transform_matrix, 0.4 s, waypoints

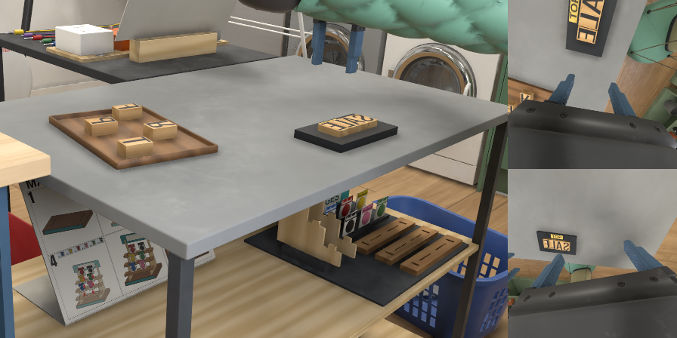R 656 -352 315, 0 0 -100, 0 -100 0, 110. L 605 -19 169, 0 0 -100, -93 37 0, 64. Base. Camera 330 1151 404, 31 -88 -35, -93 -36 8
right matrix: 1.000 0.000 -0.002 0.656 0.000 -1.000 0.000 -0.352 -0.002 0.000 -1.000 0.315; gripper: 0.110
left matrix: -0.366 -0.931 0.001 0.605 -0.931 0.366 -0.002 -0.019 0.001 -0.002 -1.000 0.169; gripper: 0.064
base: 0.000 0.000 0.000

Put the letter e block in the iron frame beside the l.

right matrix: 1.000 0.000 -0.001 0.656 0.000 -1.000 0.000 -0.353 -0.001 0.000 -1.000 0.314
left matrix: -0.366 -0.931 -0.001 0.605 -0.931 0.366 0.003 -0.007 -0.003 0.003 -1.000 0.182
